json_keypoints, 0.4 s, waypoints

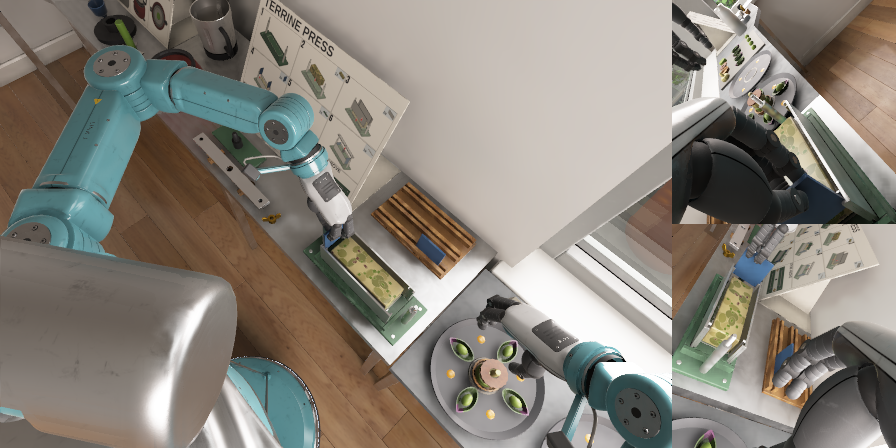R 482 -244 203, 0 0 -100, 35 94 0, 55, tips 15 12 124, 24 81 125, 6 82 125. L 446 85 136, 1 -6 -100, 0 100 -6, 0, tips 15 -39 124, 24 -54 125, 6 -54 125. Base. Camera 233 -136 788, 31 31 -90, 73 -68 2
{"right": {"points": [481.9, -243.5, 322.9, 468.8, -278.6, 202.9, 494.7, -208.5, 202.9], "thumb": [14.7, 11.7, 124.2], "index": [23.6, 81.4, 125.5], "middle": [6.2, 81.6, 125.4]}, "left": {"points": [444.3, 92.6, 255.8, 446.0, 95.2, 135.4, 446.0, 75.2, 136.7], "thumb": [15.1, -38.9, 123.7], "index": [24.2, -53.6, 125.1], "middle": [5.7, -53.7, 125.2]}, "base": [0.0, 0.0, 0.000]}

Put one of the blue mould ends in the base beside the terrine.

{"right": {"points": [481.5, -243.7, 323.4, 468.4, -279.0, 203.4, 494.4, -208.4, 203.4], "thumb": [14.8, 11.4, 124.3], "index": [23.5, 81.9, 125.3], "middle": [6.2, 81.8, 125.4]}, "left": {"points": [444.9, 92.3, 245.4, 446.0, 95.2, 125.0, 445.8, 75.2, 126.2], "thumb": [16.3, -49.7, 119.8], "index": [22.8, -48.1, 123.1], "middle": [5.6, -47.3, 122.3]}, "base": [-0.6, 0.3, 0.000]}
